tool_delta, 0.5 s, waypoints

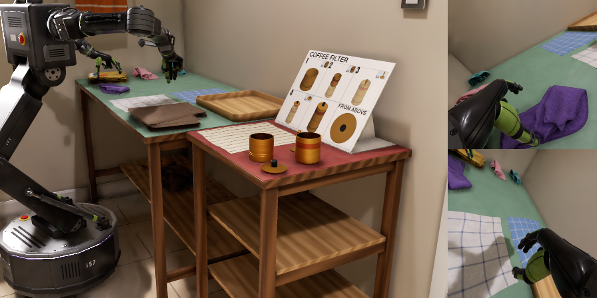R -238 348 2048, 1 100 8, 24 -8 97, 39, tips 15 20 125, 24 74 126, 6 74 125, -10 41 66, -21 39 59. L -601 385 2416, 25 96 -14, -88 17 -45, 96, tips 15 12 123, 24 -106 124, 6 -106 125, -10 -40 66, -21 -39 60. Base. Camera 1243, 0 31 95, 100 1 0

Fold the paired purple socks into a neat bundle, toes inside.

R500500499500500500501t500500500i500500500m500500500r500500500l500500500 L421500475480473511500t500500500i500500500m500500500r500500500l500500500 B500500500
